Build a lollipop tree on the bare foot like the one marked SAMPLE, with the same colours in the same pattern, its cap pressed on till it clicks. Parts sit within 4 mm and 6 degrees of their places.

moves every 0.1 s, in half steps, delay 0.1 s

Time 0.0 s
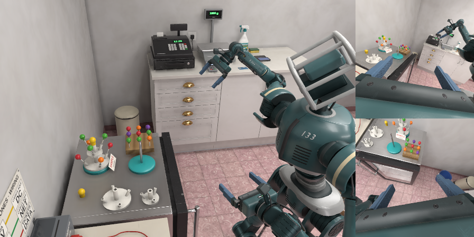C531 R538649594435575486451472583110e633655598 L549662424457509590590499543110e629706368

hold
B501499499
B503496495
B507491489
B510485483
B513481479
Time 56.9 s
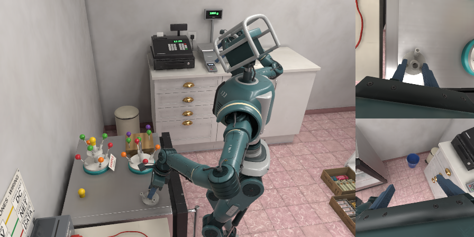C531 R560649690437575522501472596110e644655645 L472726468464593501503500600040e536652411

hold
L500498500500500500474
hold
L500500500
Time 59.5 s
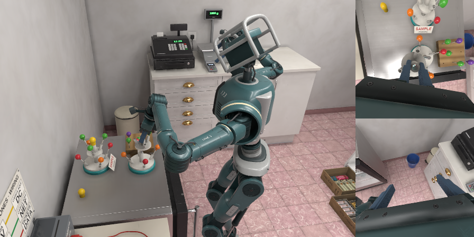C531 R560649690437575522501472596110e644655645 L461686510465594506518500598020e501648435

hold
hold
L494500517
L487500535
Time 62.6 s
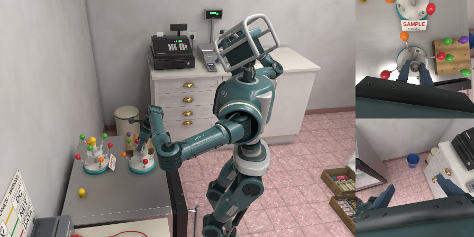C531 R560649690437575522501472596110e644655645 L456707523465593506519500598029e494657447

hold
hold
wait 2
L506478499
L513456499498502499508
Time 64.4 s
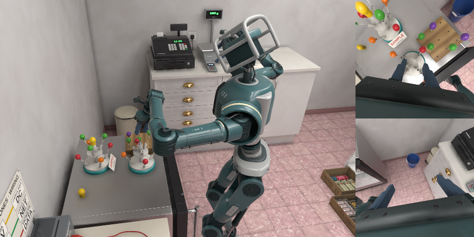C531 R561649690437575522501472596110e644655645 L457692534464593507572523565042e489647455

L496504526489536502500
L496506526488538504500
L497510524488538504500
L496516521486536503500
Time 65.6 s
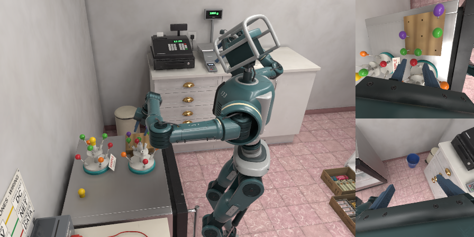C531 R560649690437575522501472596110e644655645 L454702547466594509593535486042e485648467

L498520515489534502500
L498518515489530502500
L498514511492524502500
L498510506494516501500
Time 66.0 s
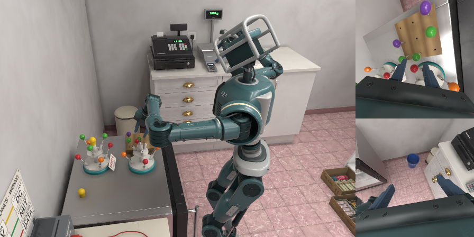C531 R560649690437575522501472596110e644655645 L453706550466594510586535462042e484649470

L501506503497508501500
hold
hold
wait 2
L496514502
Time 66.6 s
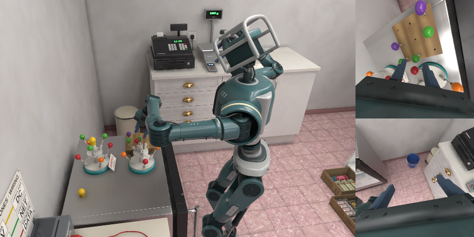C531 R560649690437575522501472596110e644655645 L453707550466594510583534457042e484649471

L492530505
L490542505
L488544504
L488538504
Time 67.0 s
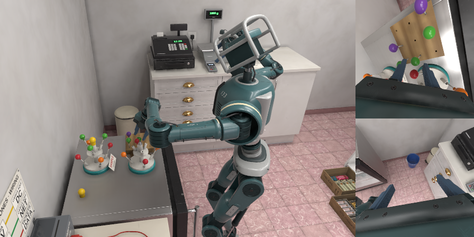C531 R560649690437575522501472596110e644655645 L452712551466594510583534457042e484652472

L489530502
L493516503502500501500
L497506501
hold
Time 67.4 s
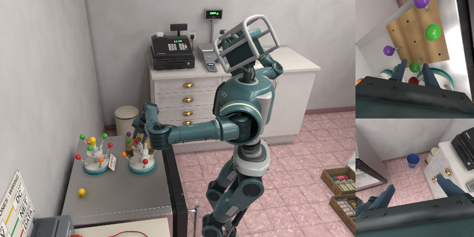C531 R560649690437575522501472596110e644655645 L450718552466594510583535457042e484655474

L500500500500500500475
hold
hold
hold
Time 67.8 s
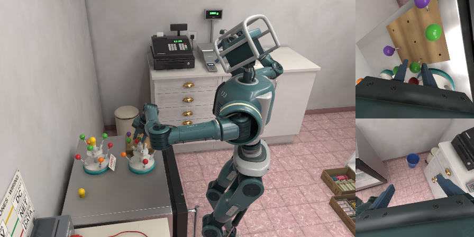C531 R560649690437575522501472596110e644655645 L450718552466593510583535457031e484655473

hold
hold
L500496500
L500476500
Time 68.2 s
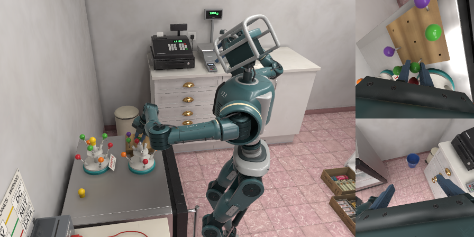C531 R560649690437575522501472596110e644655645 L450718552466594510583535457024e484655473

L500452500
L500444500
L500452500
L500472500
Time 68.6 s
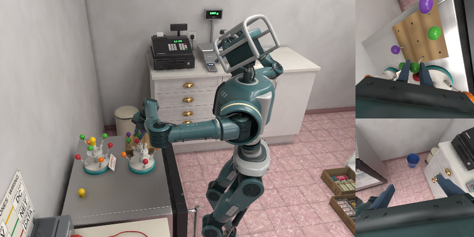C531 R560649690437575522501472596110e644655645 L450711552466593510583535457024e484652473

L500490500
hold
hold
L513488487503502502500
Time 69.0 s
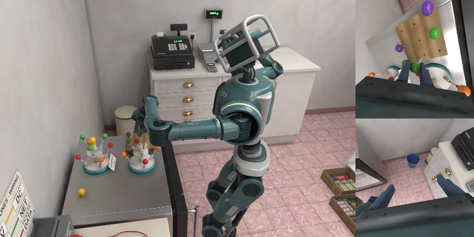C531 R560649690437575522501472596110e644655645 L450707552466594510583535457024e484650473

L528474475508506505500
L546458458514510509500
L559448445517514511500e529482398
L562444433521516511500e546480380
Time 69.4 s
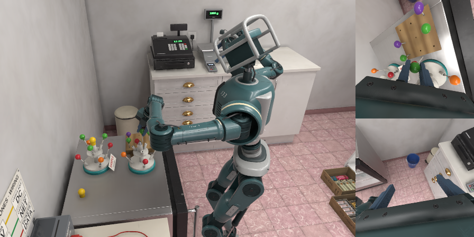C531 R560649690437575522501472596110e644655645 L457701546462591518579542455024e486649464

L557450425521516511500
L549460412521518511500
L538468406520518513500
L524476399522518514500
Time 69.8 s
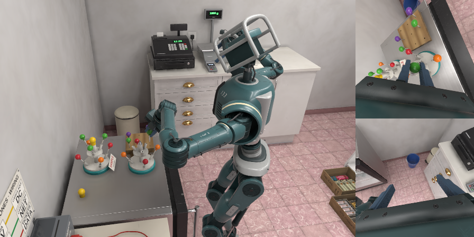C531 R560649690437575522501472596110e644655645 L468691529458583537569556454024e499646438

L509480399522516514500
L478482415521516511500
L453486437517514511500
L452502460512510508500
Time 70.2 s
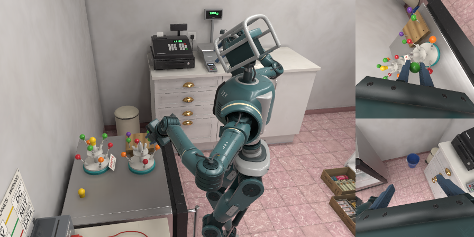C531 R561649690437575522501472596110e644655645 L468687511456572554558569456024e525649415

L469516478507504504500
L488514490
hold
hold
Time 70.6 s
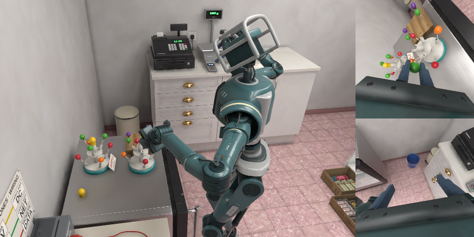C531 R560649690437575522501472596110e644655645 L462688506455568558555572458024e530649413

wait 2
L498508506
L495518511
L496524514
L497524512
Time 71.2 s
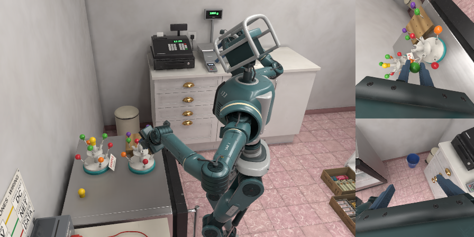C531 R561649690437575522501472596110e644655645 L462690507455568558555572458024e529650414

L495524511
L495524511
L497524512
L496520510
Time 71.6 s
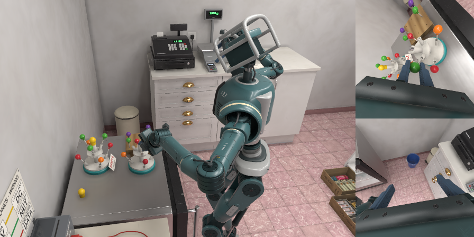C531 R560649690437575522501472596110e644655645 L461695510455568558555572458024e526651415

hold
hold
hold
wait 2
L500502500499502502518
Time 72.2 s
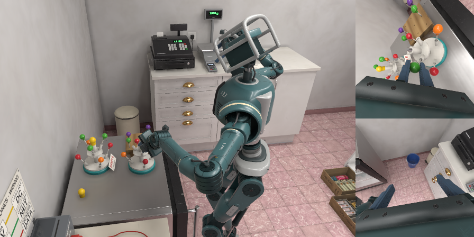C531 R560649690437575522501472596110e644655645 L460698511455568558555572458024e525652416

hold
L500502500500500500500
hold
hold
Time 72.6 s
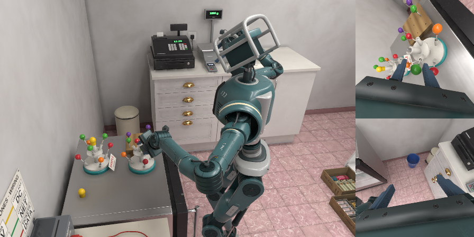C531 R560649690437575522501472596110e644655645 L461698511455568558554573457042e525652416

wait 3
L510484488
L525472480
L548476500492500497500
L567492536484500495500
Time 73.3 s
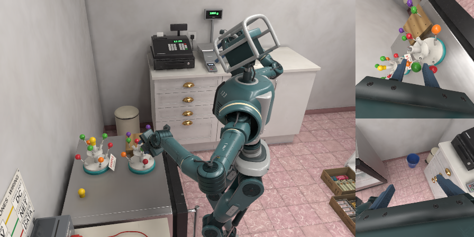C531 R560649690437575522501472596110e644655645 L463695509455568558554573458042e528651414

L566504571478498493500e425494540
L554512591477498492500
L532514603477498492500
L515514607477498492500
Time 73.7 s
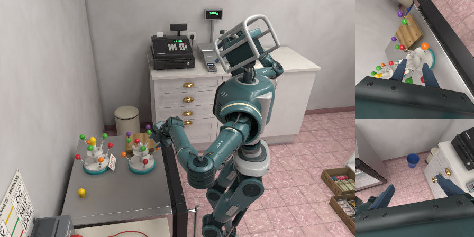C531 R561649690437575522501472596110e644655645 L475695521458577548557564448042e516650421

L501512610478500493500
L497514609478500493500e409488651
L486520607477500492500e430488647
L473526602477498492500e449492643
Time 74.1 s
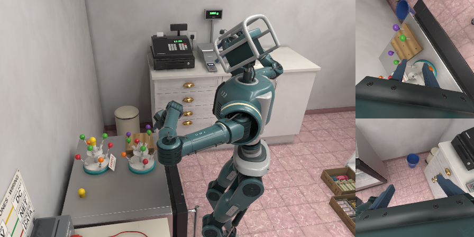C531 R560649690437575522501472596110e644655645 L476698543462586534561551439042e492649449

L463530588478498493500e468500624
L458530570480500494500e483504605
L462526549486500496500e492504576
L472520532492500497500
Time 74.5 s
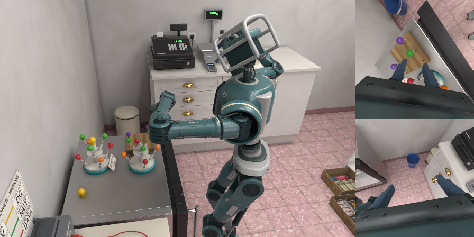C531 R560649690437575522501472596110e644655645 L469704562466592519564537433042e484648476

L485510516497500498500
L494504506
hold
hold
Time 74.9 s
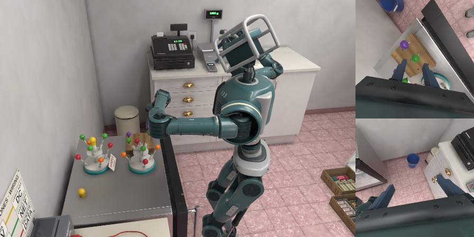C531 R560649690437575522501472596110e644655645 L465706566468594515565533431042e483649483

hold
L496516502
L491532506
L489542507500502500500
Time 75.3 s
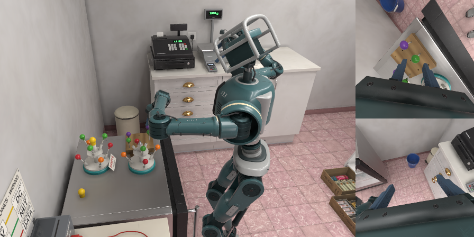C531 R561649690437575522501472596110e644655645 L465709566468594515565533432042e483649483

L487544506
L489540507
L490530505
L495516504
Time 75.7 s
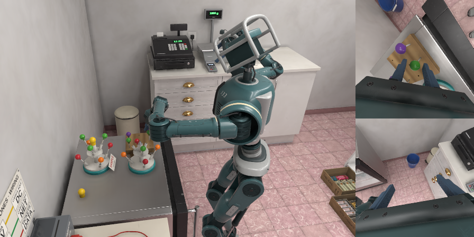C531 R560649690437575522501472596110e644655645 L462717568468594515564533431042e483654485

hold
hold
L500500500500500500475
hold
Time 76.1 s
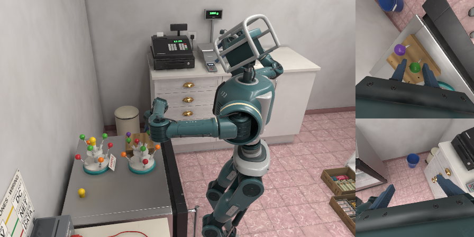C531 R560649690437575522501472596110e644655645 L462718568468594515564533431041e483655485

hold
hold
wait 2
L500496500
L500476500500500500504
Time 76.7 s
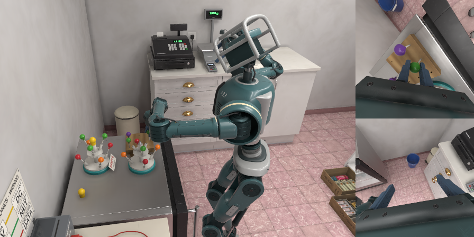C531 R560649690437575522501472596110e644655645 L462718568468594515564533431024e483655486

L500454500
L500444500
L500452500
L500470500
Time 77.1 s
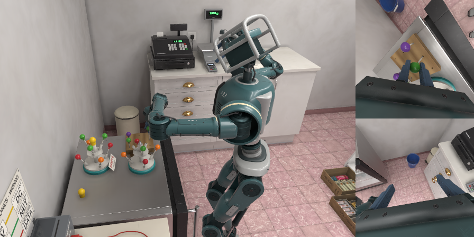C531 R560649690437575522501472596110e644655645 L462711568468594515564533431024e483651485

hold
hold
hold
L491486485499496494500
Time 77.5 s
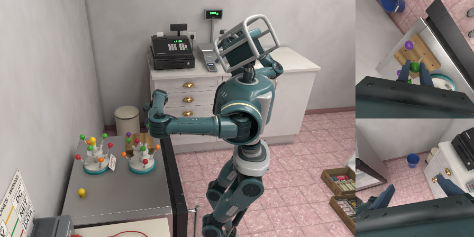C531 R560649690437575522501472596110e644655645 L462707568468594515564533431024e483649485

L481470467498492489500
L466452445496488481500
L459444431494486475500
L452442420494486472500
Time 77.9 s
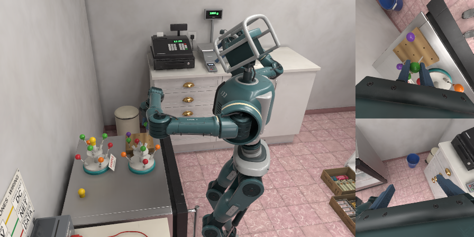C531 R560649690437575522501472596110e644655645 L458702562474596512570527434024e483647481

L449450413492484471500
L445464408492484471500
L445474408492484471500
L447482412493486474500
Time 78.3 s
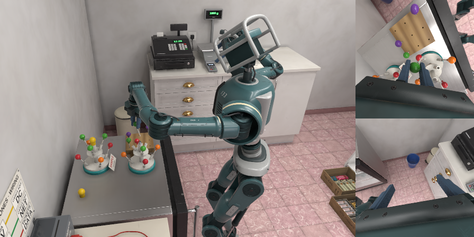C531 R561649690437575522501472596110e644655645 L448691544494600506581509441024e484643474

L452484422493488477500
L466498445495490485500
L480510468496494491500
L492512486
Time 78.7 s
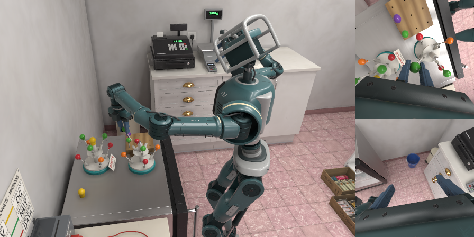C531 R560649690437575522501472596110e644655645 L438688528510599503586493449024e484642473

L498506496
hold
hold
hold
L504508500
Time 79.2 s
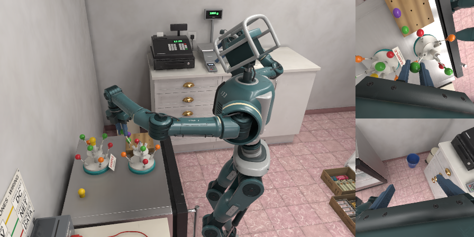C531 R560649690437575522501472596110e644655645 L437690527512599502586491450024e484643473

L510516499
L513522499
L513524499
L511524498
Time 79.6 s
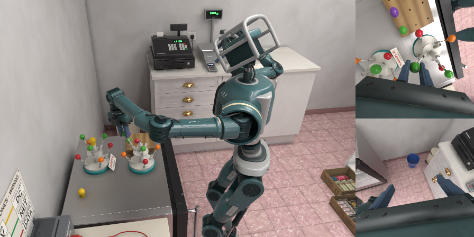C531 R560649690437575522501472596110e644655645 L439693526511599502586491450024e484644471

L513524499
L511522498
L511520498
L506512499
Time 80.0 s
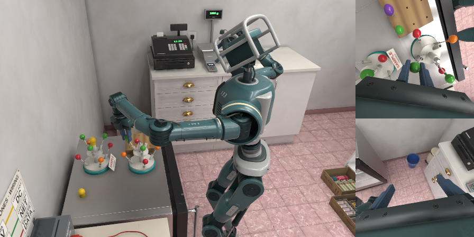C531 R560649690437575522501472596110e644655645 L442698526511599502586491450024e485647469

hold
hold
hold
hold
L500500500500500500518
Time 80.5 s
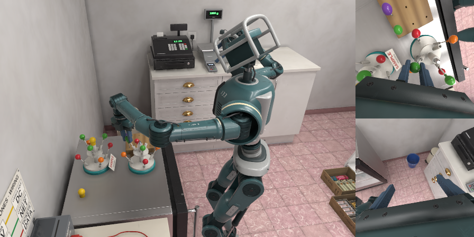C531 R560649690437575522501472596110e644655645 L442699526512599502586491450024e485647468

hold
hold
hold
L500500500
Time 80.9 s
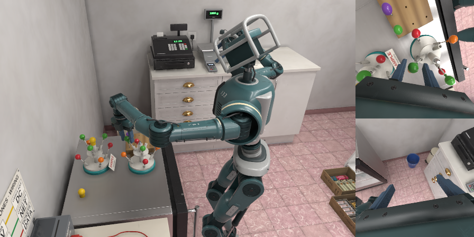C531 R560649690437575522501472596110e644655645 L442699526512599502586491450042e485647468

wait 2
L497480501
L496460502499498502500
L495454516497490508500
L497466531497480512500
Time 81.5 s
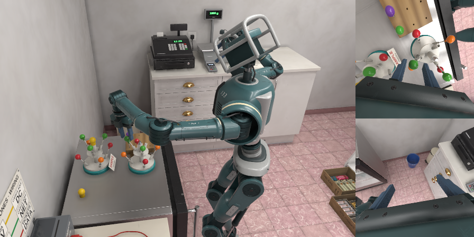C531 R560649690437575522501472596110e644655645 L442694526511599501587491451042e485646469

L497482543496472517500
L498494548495468518500
L499504547496468521500
L500508545496468521500
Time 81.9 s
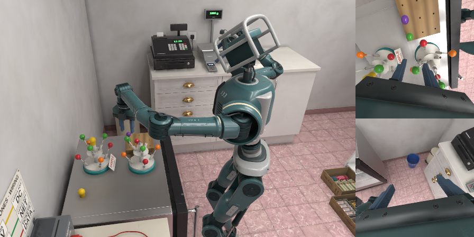C531 R560649690437575522501472596110e644655645 L441691535498600499595501470042e484642473

L499514539496468521500
L498520537496468521500
L497528531497468519500
L499534528495468518500
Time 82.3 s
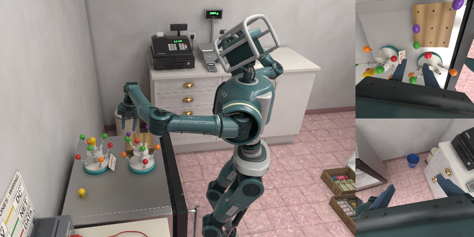C531 R560649690437575522501472596110e644655645 L441694543484599494598516492042e484642479

L498538525494468520500
L499540523496470521500
L499538521497472519500
L500532519498474515500
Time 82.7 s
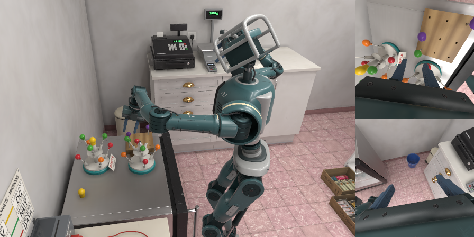C531 R560649690437575522501472596110e644655645 L440702548473595486595529513042e483644486

L500524514497480512500
L499516509497486508500
L500508504500492504500
hold
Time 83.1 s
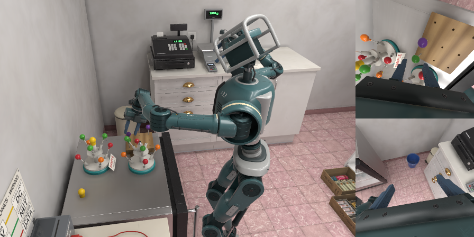C531 R560649690437575522501472596110e644655645 L440706551468592480590537525042e483647492

hold
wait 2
L497516498
L493532493498502499500
L488544490
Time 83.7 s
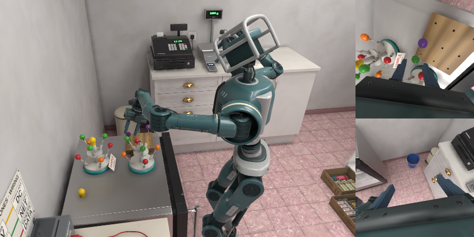C531 R561649690437575522501472596110e644655645 L440707551467592480589537525042e483647492

L488544490
L488540492
L490530494
L495516497
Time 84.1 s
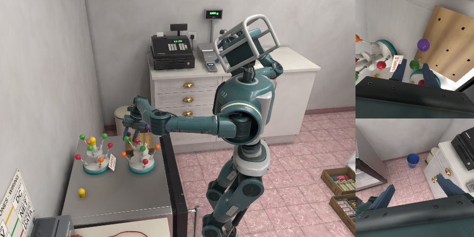C531 R560649690437575522501472596110e644655645 L437716549468592479590537525042e484652492

hold
hold
L500500500500500500475
hold
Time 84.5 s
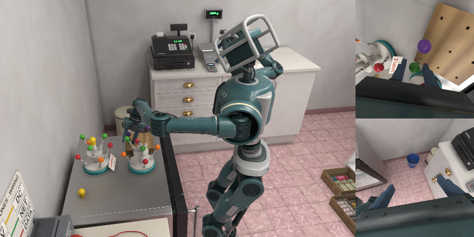C531 R560649690437575522501472596110e644655645 L437718549468592480590537524042e484653492

hold
hold
L500500500
hold
